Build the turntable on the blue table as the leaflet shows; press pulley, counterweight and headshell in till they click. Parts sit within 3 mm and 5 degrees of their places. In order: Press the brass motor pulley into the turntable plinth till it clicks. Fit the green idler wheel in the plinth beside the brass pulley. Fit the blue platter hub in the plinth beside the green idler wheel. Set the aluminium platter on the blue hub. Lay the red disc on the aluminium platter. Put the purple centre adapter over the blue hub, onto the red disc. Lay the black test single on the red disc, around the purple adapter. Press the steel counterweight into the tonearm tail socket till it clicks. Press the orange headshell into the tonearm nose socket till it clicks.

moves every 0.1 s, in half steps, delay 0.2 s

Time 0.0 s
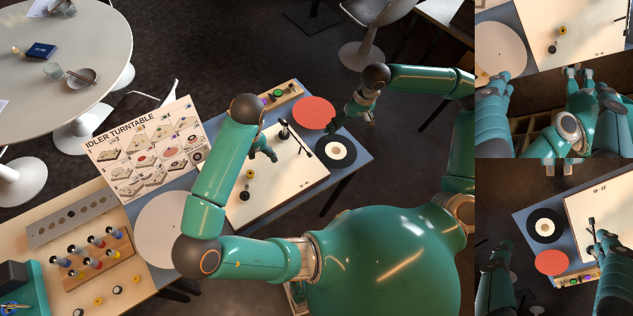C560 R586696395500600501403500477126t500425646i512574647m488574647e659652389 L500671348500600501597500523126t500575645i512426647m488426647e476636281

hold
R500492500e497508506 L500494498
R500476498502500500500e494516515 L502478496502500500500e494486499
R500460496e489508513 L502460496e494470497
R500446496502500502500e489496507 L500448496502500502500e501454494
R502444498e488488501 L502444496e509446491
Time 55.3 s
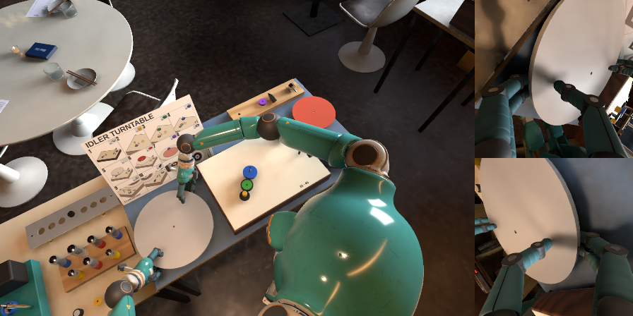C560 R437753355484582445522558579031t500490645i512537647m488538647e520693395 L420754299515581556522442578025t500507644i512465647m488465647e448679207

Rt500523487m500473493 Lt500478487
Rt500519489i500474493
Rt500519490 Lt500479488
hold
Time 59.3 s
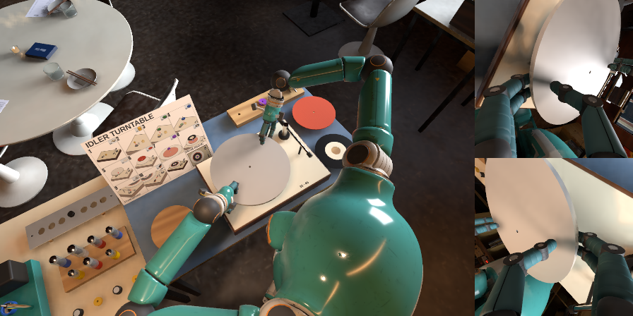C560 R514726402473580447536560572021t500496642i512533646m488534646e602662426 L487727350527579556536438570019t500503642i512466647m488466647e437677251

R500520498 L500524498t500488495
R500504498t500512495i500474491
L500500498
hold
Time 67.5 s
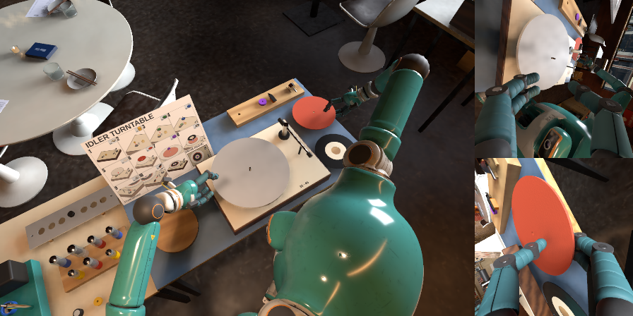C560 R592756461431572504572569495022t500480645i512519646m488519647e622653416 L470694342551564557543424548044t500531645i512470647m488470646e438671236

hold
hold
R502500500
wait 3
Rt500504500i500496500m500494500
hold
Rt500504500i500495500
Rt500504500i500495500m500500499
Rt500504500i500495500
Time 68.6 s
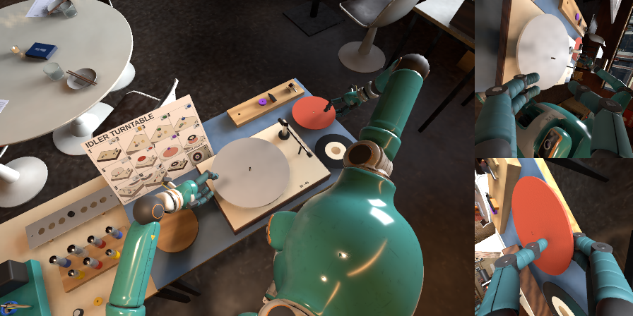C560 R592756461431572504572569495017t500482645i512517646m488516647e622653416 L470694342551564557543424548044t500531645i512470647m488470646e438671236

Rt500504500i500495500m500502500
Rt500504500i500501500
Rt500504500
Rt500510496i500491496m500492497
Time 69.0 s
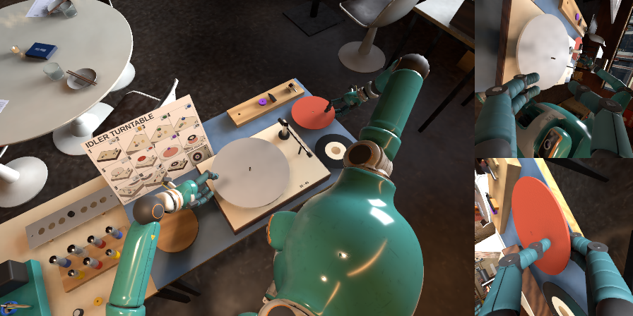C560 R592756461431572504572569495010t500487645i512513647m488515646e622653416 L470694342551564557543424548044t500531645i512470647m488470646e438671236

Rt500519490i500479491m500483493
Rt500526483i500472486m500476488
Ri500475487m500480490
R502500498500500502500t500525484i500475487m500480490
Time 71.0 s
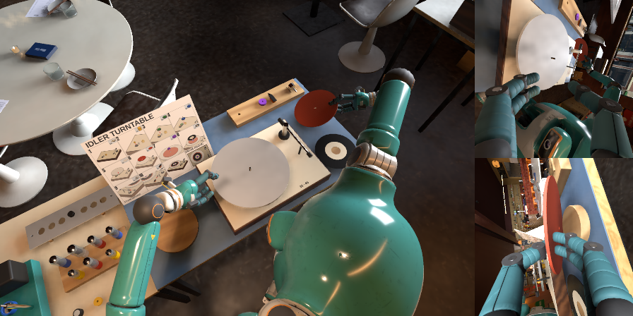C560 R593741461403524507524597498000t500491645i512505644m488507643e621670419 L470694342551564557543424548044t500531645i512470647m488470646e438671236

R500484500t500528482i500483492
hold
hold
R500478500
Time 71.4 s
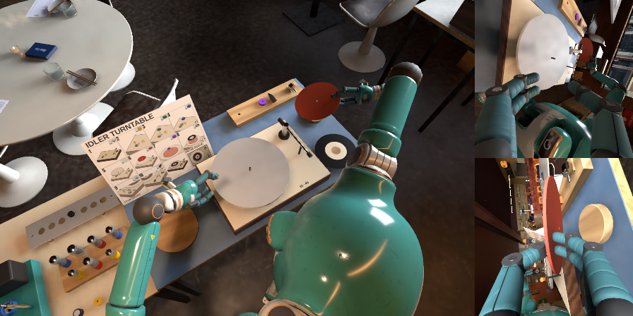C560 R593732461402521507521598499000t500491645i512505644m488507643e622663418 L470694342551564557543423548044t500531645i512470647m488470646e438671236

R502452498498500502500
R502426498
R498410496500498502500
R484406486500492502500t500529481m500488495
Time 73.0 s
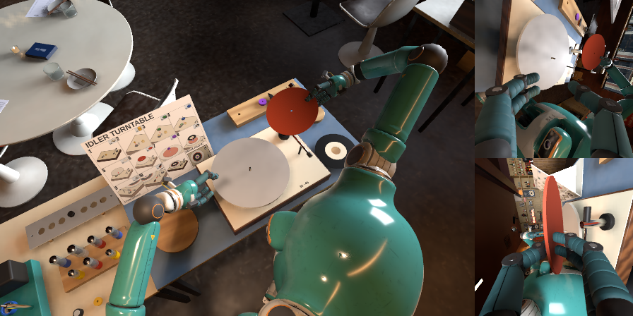C560 R555703431414518452515598509000t500491644i512505644m488507643e624640409 L470694342551564557543424548044t500531645i512470647m488470646e438671236

R426508430500466500500
R426508430500466500500
R426508432500466500500
R426512434502470500500
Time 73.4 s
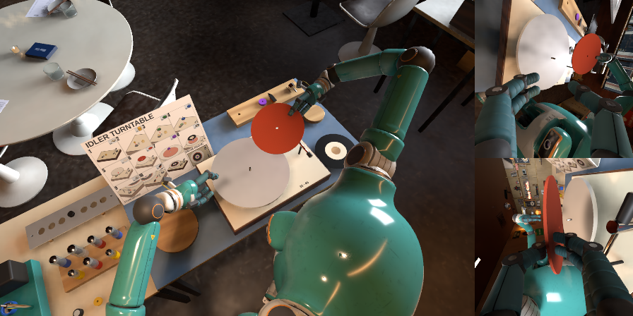C560 R538704415430518431513598513000t500491644i512505644m488507644e620646415 L470694342551564557543424548044t500531645i512470647m488470646e438671236

R428516438502476500500e449548532
R433524443500482500500e447546526
R440530451500490500500
R455530463500496500500
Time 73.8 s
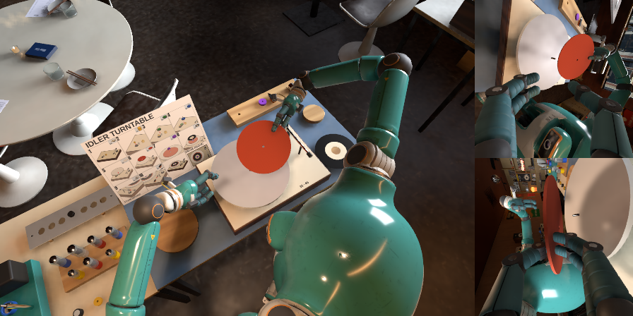C560 R522707400447520417510598517000t500491644i512505644m488507644e611658422 L470694342551564557543424548044t500531645i512470647m488470646e438671236

R467520476500498500500t500530479i500484493m500489496
R482512486
hold
hold
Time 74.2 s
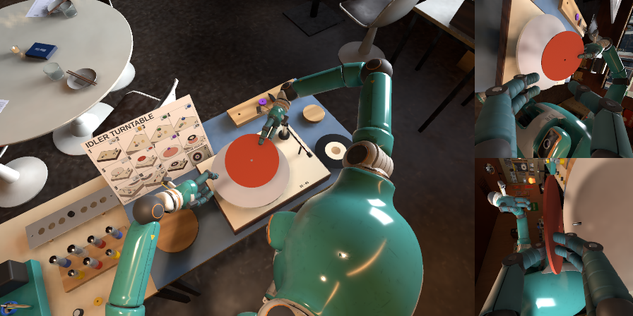C560 R511713392452520414509598517000t500491644i512505644m488507644e603666426 L470693342551564557543424548044t500531645i512470647m488470646e437671236

hold
R500514496
R499528492
R499526494504500498500
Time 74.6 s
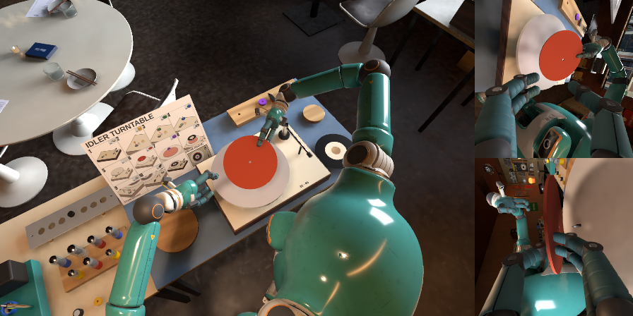C560 R510713391452520414510598517000t500491644i512505644m488507644e602666426 L470694342551564557543424548044t500531645i512470647m488470646e437671236

R500516498507500495500
R502510500509500495500
R502510502511500493500
R502508502513500492500
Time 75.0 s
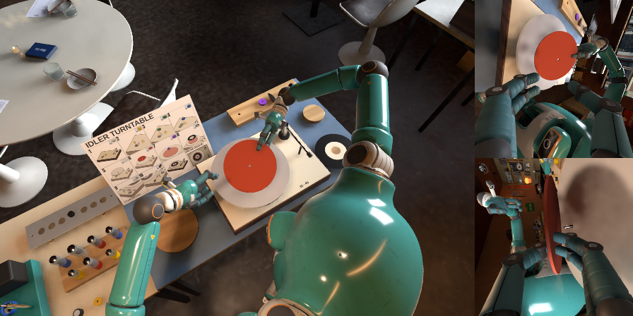C560 R510719390453524415512597521000t500492644i512505644m488507644e602668426 L470694342551564557543424548044t500531645i512470647m488470646e437671236

R500506500513498492500
R500508500513498492500
R500510502513500494500
R502510502513500494500
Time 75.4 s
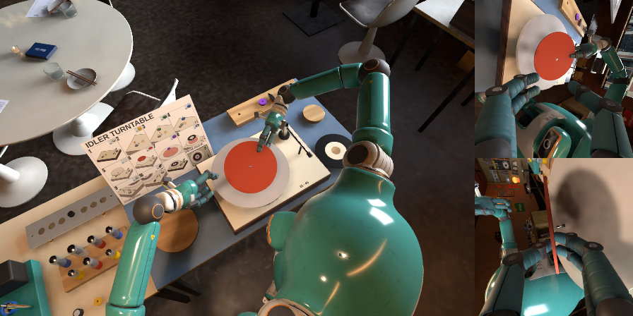C560 R511721390455535418517594530000t500492644i512506645m488508645e602666426 L470694342551564557543424548044t500531645i512470647m488470646e437671236

R502510502513500492500
R502510502513500492500i500482491m500486494
R500510502513500492500
R500508502513500492500
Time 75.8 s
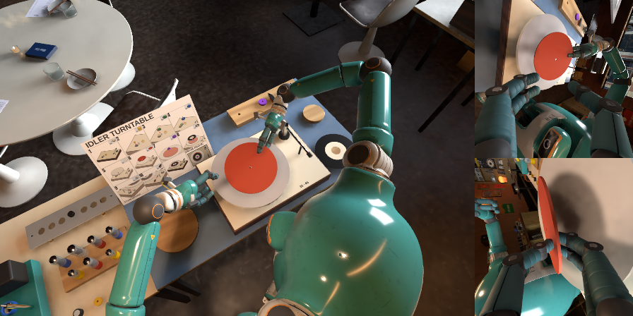C560 R511723391457546422522589540000t500493643i512507646m488509645e602664426 L470694342551564557543424548044t500531645i512470647m488470646e437671236

R502508500513500492500
R502508500513500492500t500527481i500480491m500484493
R500506500513500492500
R500504502513500492500t500526482i500479490m500482492
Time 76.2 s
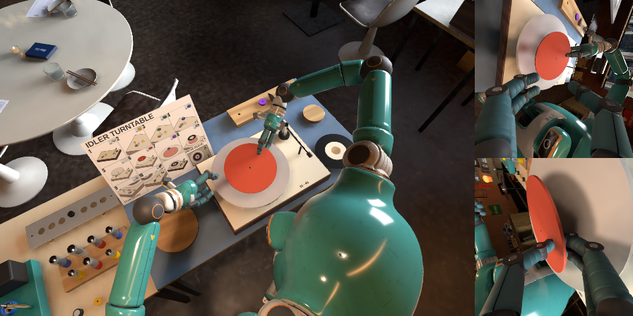C560 R511726391460555427527583548000t500494643i512508646m488510646e602662426 L470694342551564557543423548044t500531645i512470647m488470646e437671236

R500504502513498492500
R500504502511498495500t500525483i500477488m500481491
R502504502509500495500
R502502502t500523485i500476487m500480490
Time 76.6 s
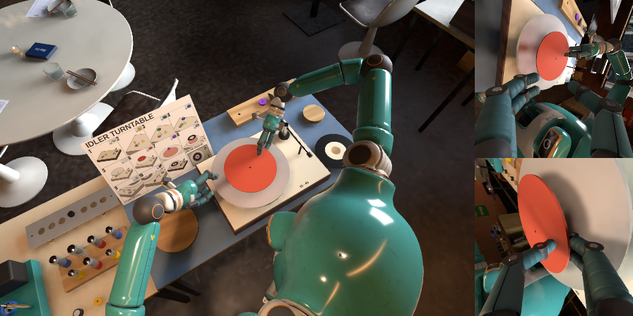C560 R511727391463564433531577556000t500496642i512509647m488511647e601661426 L470694342551564557543423548044t500531645i512470647m488470646e437671236

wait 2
Rt500517490i500481491m500485493
Rt500506497i500493497m500495498
Rt500499500i500501500m500501500
Rt500498500i500502500m500502500
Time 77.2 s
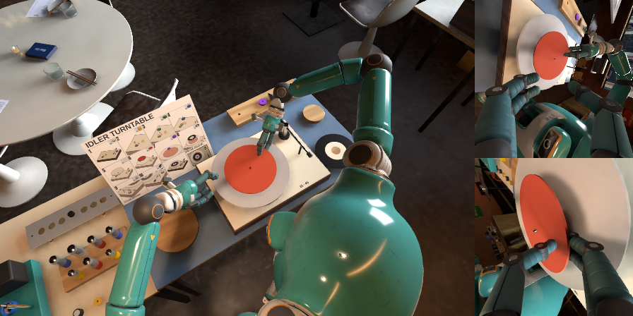C560 R511727391464567435532575558000t500496641i512510647m488511647e601660426 L470694342551564557543423548044t500531645i512470647m488470646e437671236

Rt500497500i500503500m500503500
Rt500497500i500503499m500503499
hold
Rt500499500m500503500
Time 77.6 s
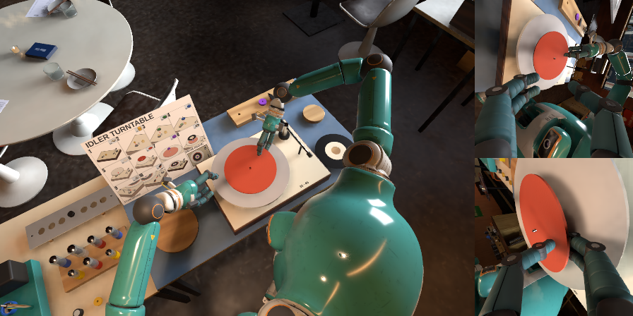C560 R511727391464567435532574558003t500493642i512513648m488514647e601660426 L470694342551564557543423548044t500531645i512470647m488470646e437671236

Rt500501500
R505502507i500501500
R508502515
R510502519m500503500
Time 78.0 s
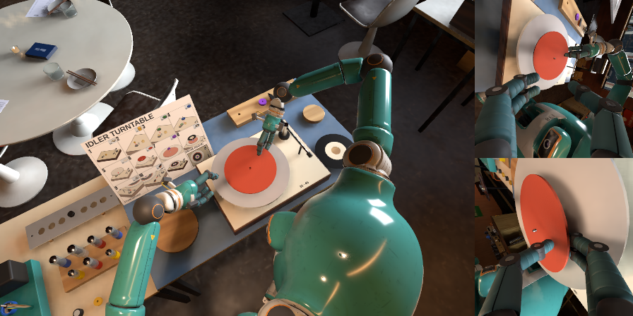C560 R511727391464567435532574558006t500492642i512515647m488515646e601660426 L470694342551564557543423548044t500531645i512470647m488470646e437671236

R510502521
R513498525m500503501
R515492526
R511472523m500503501
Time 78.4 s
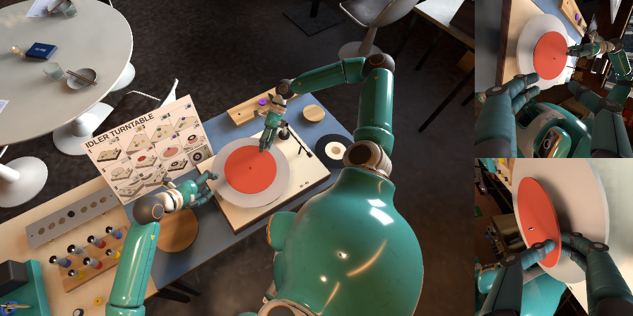C560 R513727396464567435533574558005t500492642i512514647m488515646e603660425 L470694342551564557543423548044t500531645i512470647m488470646e437671236

R506452515t500498501i500502500m500500501
R505450507t500495503i500501500m500498500
R502458504t500493503
R500478502t500494502m500498499
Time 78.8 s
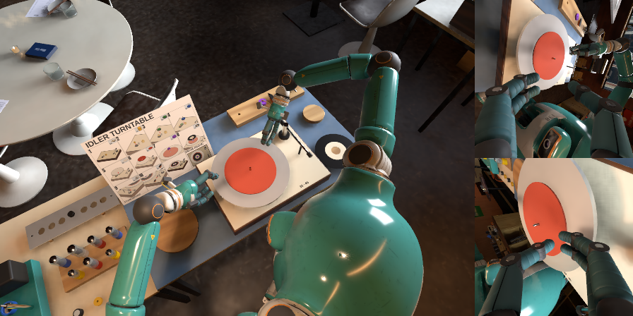C560 R516720400464567435532574559008t500492642i512516647m488518647e605657424 L470694342551564557543423548044t500531645i512470647m488470646e437671236

R500494502t500495501
Rt500497501
hold
R500500502502500500500t500495500i500503499m500504500
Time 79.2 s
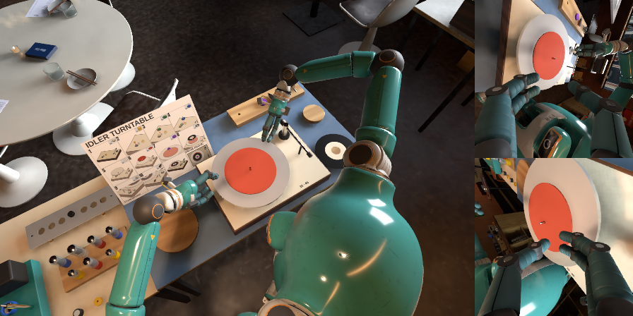C560 R516716400464567435532574558014t500484645i512516647m488515647e607655423 L470694342551564557543423548044t500531645i512470647m488470646e437671236

R500500516510494497500t500487500i500512499m500513500
R498500534519488494500t500479500i500520500m500521500
R498502551529484493500t500481500i500520500m500520500e473498509
R497502565539480489500i500513500e467494508
R498502571543476489500
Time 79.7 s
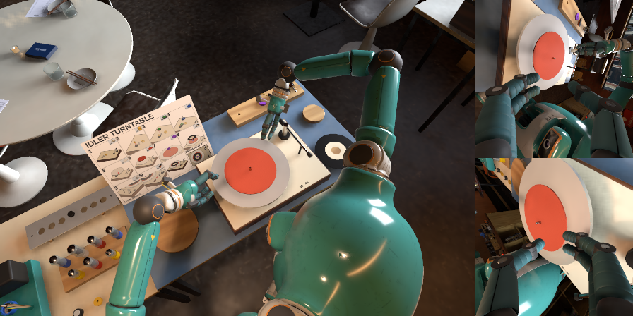C560 R516716404468572439531569565035t500473645i512525646m488525647e605655424 L470694342551564557543424548044t500531645i512470647m488470646e437671236

R498504571543476487500
R497502575545476489500
R497504577545476489500
R500514585541476489500
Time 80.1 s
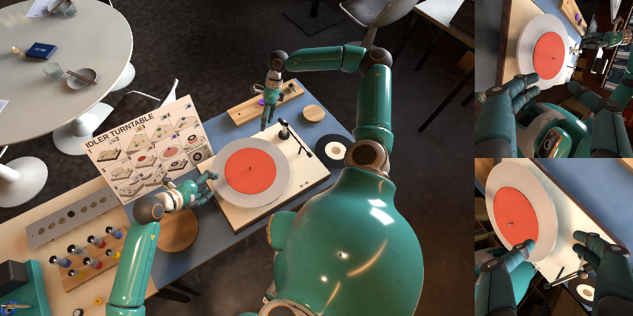C560 R516717420484590460523543587060t500461645i512538647m488538647e598655426 L470694342551564557543424548044t500531645i512470647m488470646e438671236

R501522593539474489500
R499530595531476492500
R499538597524480495500
R501548597514486496500
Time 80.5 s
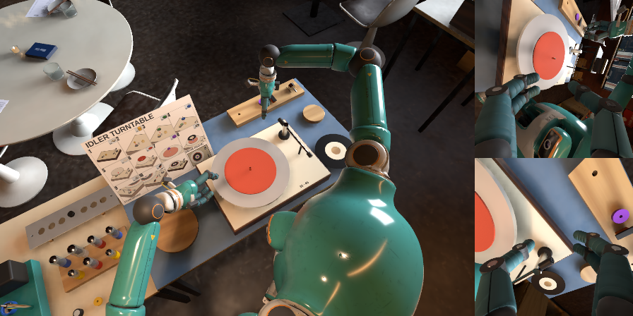C560 R516720439497599488508512599060t500461645i512538646m488538647e590656427 L470694342551564557543424548044t500531645i512470647m488470646e438671236

R501554593506488499500
R500554589502488500500e456530503
R502550584502490500500
R500538566502492502500
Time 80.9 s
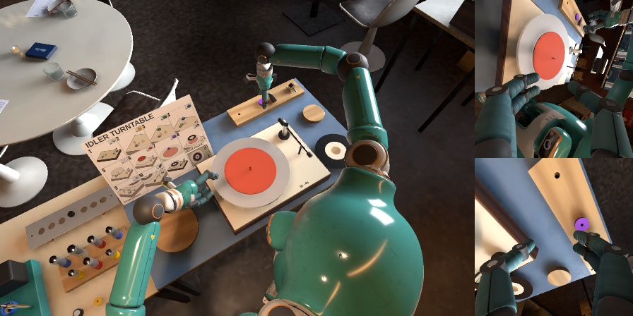C560 R516730461500600499496501600060t500461645i512538646m488538647e583662428 L470694342551564557543424548044t500531645i512470647m488470646e438671236

R501528544
R501514522500498502500
hold
hold
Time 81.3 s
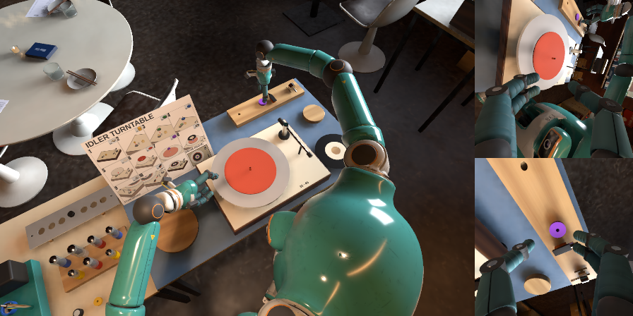C560 R517738476500600500490500599060t500461645i512538646m488538647e573668428 L470694342551564557543424548044t500531645i512470647m488470646e438671236

R500500500
R500504500t500504500i500496500m500496500
R498522500t500505500i500495500m500495500
R496542500m500495500
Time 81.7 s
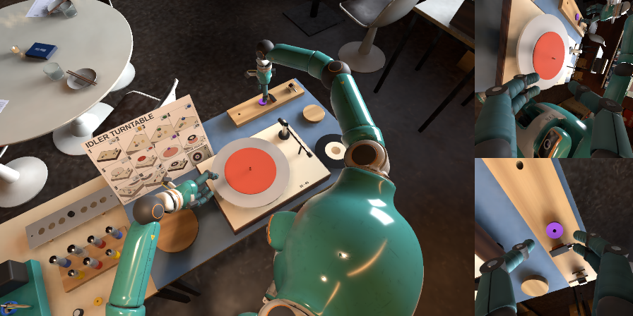C560 R517739477500600500489500599060t500461645i512538646m488538647e573669428 L470694342551564557543424548044t500531645i512470647m488470646e438671236

R496552500t500505500i500495500m500495500
R498552500t500505500i500495500m500495500
R500536500t500505500i500495500m500495500
R500520498t500505500i500495500m500495500
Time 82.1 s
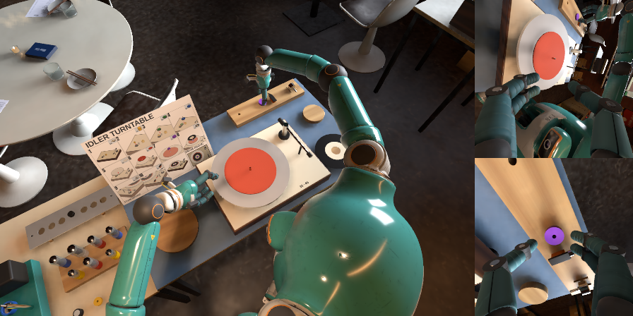C560 R516747477500600500490500599051t500466645i512533647m488534647e571673428 L470694342551564557543424548044t500531645i512470647m488470646e438671236

Rt500505500i500495500m500495500
R500502500t500505500i500495500m500495500
Rt500505500i500495500m500495500
Rt500505500i500495500m500495500
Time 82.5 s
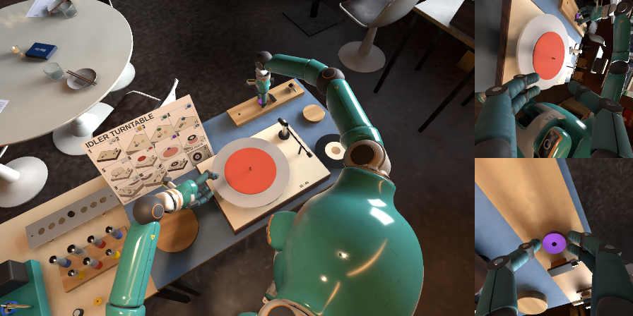C560 R516752477500600500490500599039t500472645i512528647m488528647e570676428 L470693342551564557543424548044t500531645i512470647m488470646e438671236

Rt500505500i500495500m500495500
Rt500499500i500495500m500499500
Rt500505499i500496499m500496499
Rt500515494i500490496m500488496
Rt500525490i500483494m500482494
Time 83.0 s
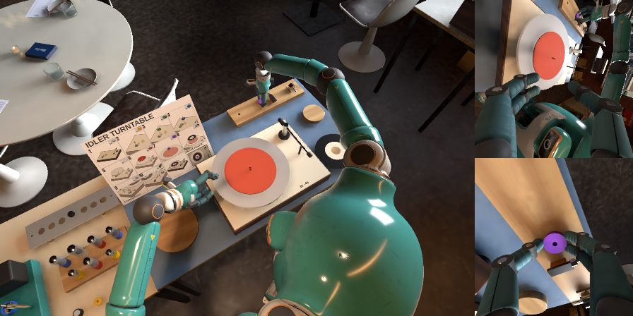C560 R516752477500600500490500599032t500475646i512523647m488525647e570676428 L470694342551564557543423548044t500531645i512470647m488470646e438671236

Rt500526488i500482493m500480493
Rt500525489i500481493m500480493
Rm500479493
R500496500t500524490
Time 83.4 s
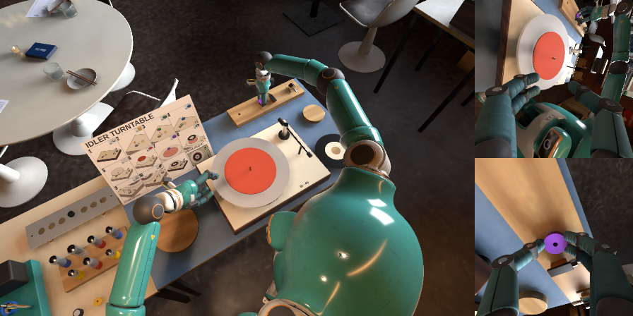C560 R516752477500600500490500599028t500478645i512522646m488524646e570676428 L470694342551564557543423548044t500531645i512470647m488470646e438671236

R500476500
R500452496
R495436474500502500500
R492432447500504498500
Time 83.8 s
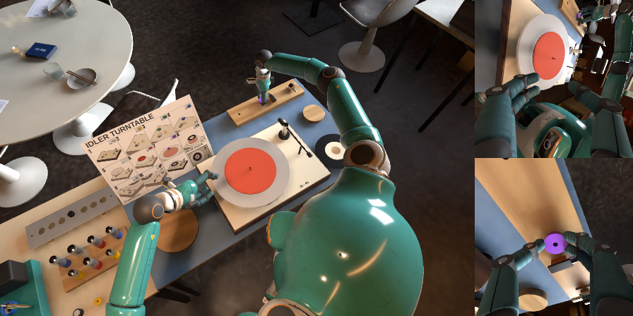C560 R516748477500600500489500599028t500478645i512522646m488524646e570675428 L470694342551564557543424548044t500531645i512470647m488470646e438671236

R490436427500506500500
R488442415500508500500
R488446409498508500500
R485446407498508500500
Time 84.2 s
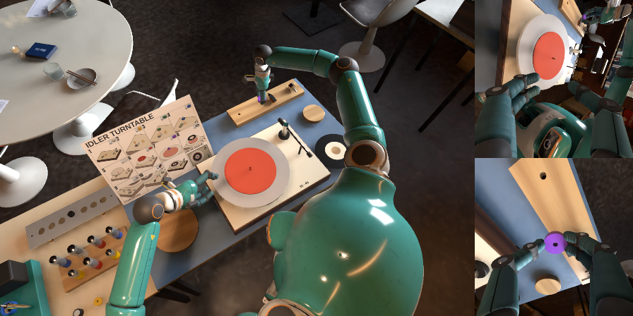C560 R514734464500600500493500600028t500478645i512522646m488524646e578665429 L470694342551564557543423548044t500531645i512470647m488470646e438671236

R485454405498508498500e511466495
R485462401498510498500e506472495
R484474397500510500500
R486486395500510500500
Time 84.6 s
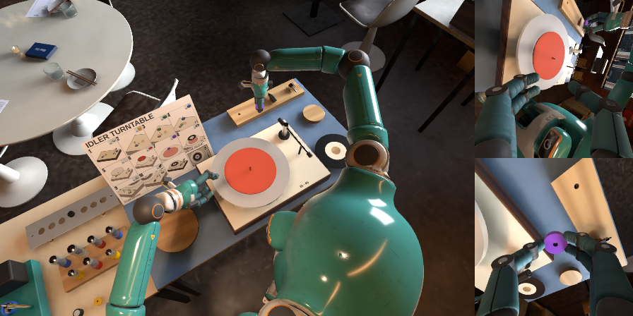C560 R511723443500600500499500600028t500478645i512522646m488524646e584658428 L470693342551564557543423548044t500531645i512470647m488470646e438671236

R484490395498512500500
R484498395498512500500
R484504395498512500500
R484504395500512500500
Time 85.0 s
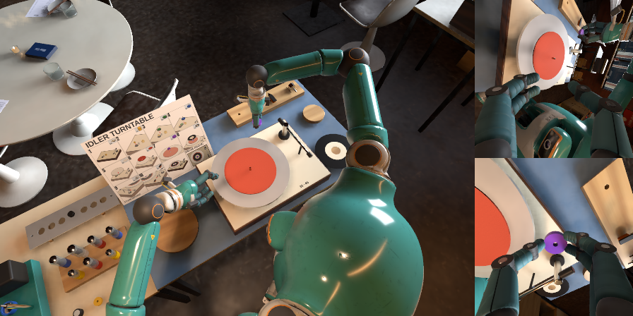C560 R508720420500600500508500600028t500478645i512522646m488524646e582656427 L470694342551564557543423548044t500531645i512470647m488470646e438671236

R484502393500512500500e449498496
R484502393498512500500e441498493
R486502397498510498500e437502491
R487504405500510498500e434504487
